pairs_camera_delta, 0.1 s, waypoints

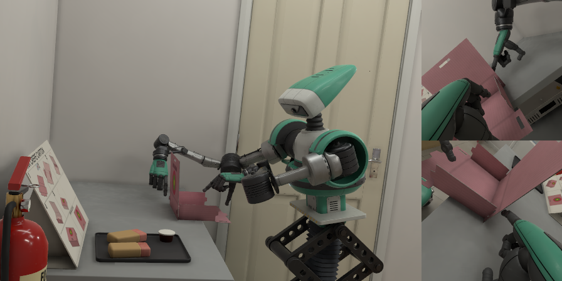R -207 218 2041, -11 98 16, 12 17 -98, 61, tips 16 17 107, 27 144 97, 6 43 75, -10 41 66, -22 39 60. L 22 222 1972, -54 84 5, 84 53 16, 64, tips 15 8 124, 15 -99 126, 6 -44 74, -10 -41 66, -22 -39 60. Base. Camera 498, 10 -99 -11

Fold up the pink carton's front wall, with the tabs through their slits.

R: position x=+9 y=+1 z=+2 rotation rx=-0.7 ry=+0.4 rz=-0.1 grip=+1 thumb thumb_x=+1 thumb_y=+0 thumb_z=+0 index index_x=+0 index_y=+0 index_z=+0 middle middle_x=+0 middle_y=+0 middle_z=+1 ring ring_x=+0 ring_y=+0 ring_z=+0 little little_x=+1 little_y=+0 little_z=+0 | L: position x=-2 y=+17 z=+2 rotation rx=+0.1 ry=-0.3 rz=-0.5 grip=-7 thumb thumb_x=+0 thumb_y=-5 thumb_z=+1 index index_x=+0 index_y=+2 index_z=+0 middle middle_x=+0 middle_y=+0 middle_z=+0 ring ring_x=+0 ring_y=+0 ring_z=+0 little little_x=+0 little_y=+0 little_z=+0 | base forward=+0 left=+0 turn_left=+0.1
